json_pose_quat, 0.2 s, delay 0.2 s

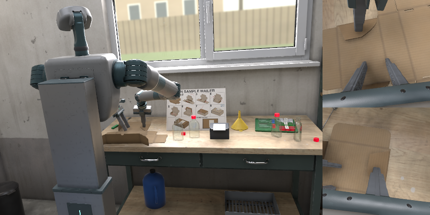R 750 -50 23, 34 10 -94, 8 -99 -7, 0. L 709 74 18, 1 -39 -92, -100 -1 0, 57. Base. Camera -1142 -631 690, 94 22 -26, 21 -98 -8
{"right": {"position": [0.750, -0.050, 0.023], "rotation": [0.043, -0.983, -0.034, -0.173], "gripper": 0.000}, "left": {"position": [0.709, 0.074, 0.018], "rotation": [0.137, 0.698, -0.689, 0.141], "gripper": 0.057}, "base": [0.000, 0.000, 0.000]}

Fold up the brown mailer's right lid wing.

{"right": {"position": [0.752, -0.069, 0.065], "rotation": [0.106, -0.979, -0.044, -0.169]}, "left": {"position": [0.706, 0.077, 0.006], "rotation": [0.134, 0.698, -0.691, 0.135]}}
